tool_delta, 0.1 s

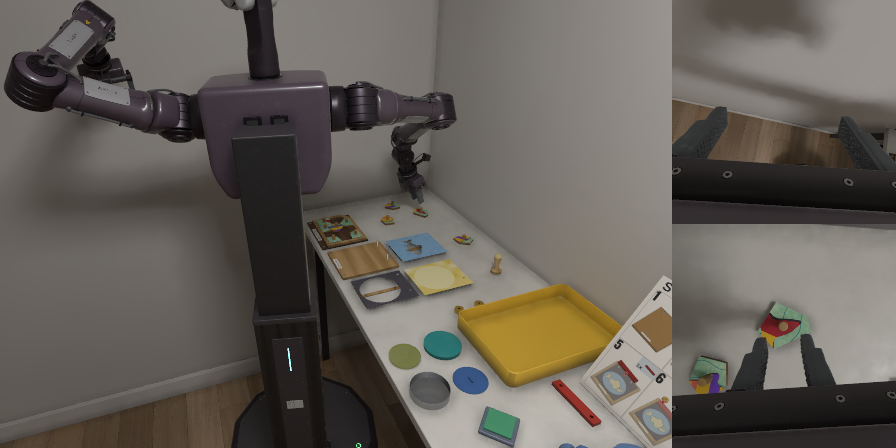R 287 772 1584, 33 93 18, 48 0 -88, 32. L -674 290 1342, -19 83 53, 90 -8 44, 110. Base. Camera 1668, -2 48 88, 100 4 0

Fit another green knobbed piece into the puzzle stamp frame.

R500499533499500500500 L501501501500500500500 B500500500
